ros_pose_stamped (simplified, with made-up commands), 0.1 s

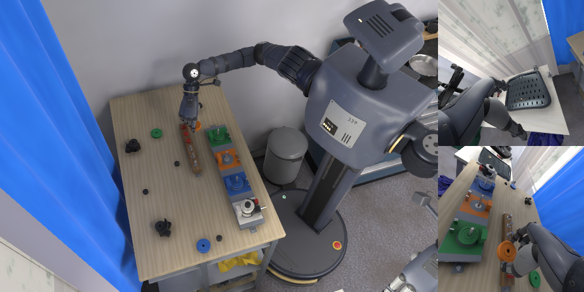R 302 -500 88, 0 0 -100, 74 68 0, 29, tips 15 16 124, 15 75 126, 7 45 63, -10 41 56, -22 41 51. L 379 360 400, 0 0 -100, -100 0 0, 96, tips 15 12 123, 21 -106 124, 4 -106 125, -13 -107 122, -28 -104 102. Base. Camera 809 235 1199, -38 -43 -82, -75 66 0
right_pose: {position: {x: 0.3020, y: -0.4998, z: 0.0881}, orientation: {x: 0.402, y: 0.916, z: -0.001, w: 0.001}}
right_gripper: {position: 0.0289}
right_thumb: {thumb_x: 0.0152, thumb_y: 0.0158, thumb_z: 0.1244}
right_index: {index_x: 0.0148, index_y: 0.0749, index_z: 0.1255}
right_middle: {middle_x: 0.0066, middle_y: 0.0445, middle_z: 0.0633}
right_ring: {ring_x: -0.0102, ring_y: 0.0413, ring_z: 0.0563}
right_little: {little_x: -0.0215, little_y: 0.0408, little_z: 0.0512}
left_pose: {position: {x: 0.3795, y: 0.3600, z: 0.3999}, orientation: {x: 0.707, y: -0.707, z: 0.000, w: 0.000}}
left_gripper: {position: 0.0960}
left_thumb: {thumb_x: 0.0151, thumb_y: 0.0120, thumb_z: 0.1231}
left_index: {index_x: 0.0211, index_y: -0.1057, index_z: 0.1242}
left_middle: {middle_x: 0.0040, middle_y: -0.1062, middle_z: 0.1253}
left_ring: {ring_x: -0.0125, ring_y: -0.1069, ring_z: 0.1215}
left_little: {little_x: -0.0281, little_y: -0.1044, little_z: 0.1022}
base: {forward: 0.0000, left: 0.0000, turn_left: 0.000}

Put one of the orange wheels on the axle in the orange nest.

right_pose: {position: {x: 0.2978, y: -0.4456, z: 0.0961}, orientation: {x: 0.350, y: 0.937, z: 0.001, w: -0.001}}
right_gripper: {position: 0.0138}
right_thumb: {thumb_x: 0.0161, thumb_y: 0.0282, thumb_z: 0.1230}
right_index: {index_x: 0.0162, index_y: 0.0621, index_z: 0.1235}
right_middle: {middle_x: 0.0066, middle_y: 0.0445, middle_z: 0.0631}
right_ring: {ring_x: -0.0103, ring_y: 0.0424, ring_z: 0.0557}
right_little: {little_x: -0.0215, little_y: 0.0417, little_z: 0.0512}
left_pose: {position: {x: 0.3796, y: 0.3601, z: 0.3996}, orientation: {x: 0.707, y: -0.707, z: 0.000, w: 0.000}}
